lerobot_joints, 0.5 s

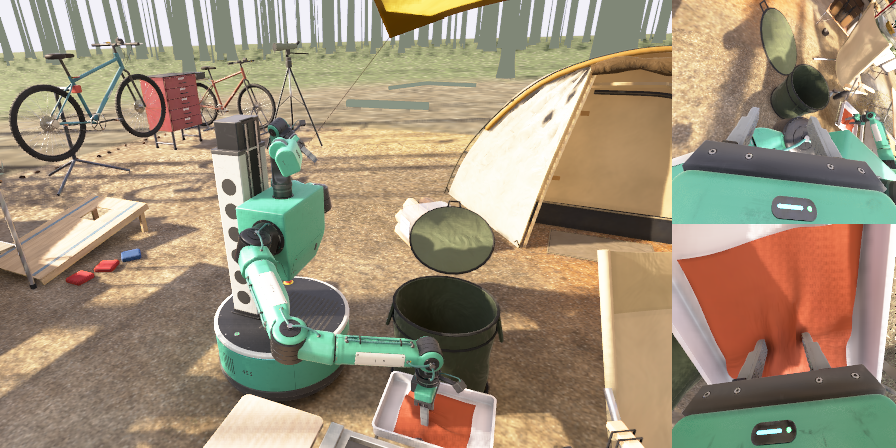R joints 71 45 -78 70 76 -81 27, 706 -387 352, 5 -1 -100, -4 -100 1, 51. L joints 101 143 6 129 158 -109 58, 11 348 850, 78 6 -62, 36 -86 37, 70. Torso joints 139. Camera 846 -1299 1341, -37 84 -40, 92 40 -3
{"right_j1.pos": 70.6, "right_j2.pos": 44.9, "right_j3.pos": -77.7, "right_j4.pos": 69.9, "right_j5.pos": 76.1, "right_j6.pos": -81.4, "right_j7.pos": 26.8, "right_grip.pos": 46, "left_j1.pos": 101.3, "left_j2.pos": 142.6, "left_j3.pos": 5.5, "left_j4.pos": 129.1, "left_j5.pos": 157.5, "left_j6.pos": -108.6, "left_j7.pos": 57.7, "left_grip.pos": 64, "t1.pos": 139.4}

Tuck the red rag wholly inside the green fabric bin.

{"right_j1.pos": 70.3, "right_j2.pos": 44.8, "right_j3.pos": -77.8, "right_j4.pos": 69.8, "right_j5.pos": 76.0, "right_j6.pos": -81.0, "right_j7.pos": 26.7, "right_grip.pos": 37, "left_j1.pos": 101.2, "left_j2.pos": 142.6, "left_j3.pos": 5.6, "left_j4.pos": 129.1, "left_j5.pos": 157.5, "left_j6.pos": -108.5, "left_j7.pos": 57.7, "left_grip.pos": 64, "t1.pos": 139.2}
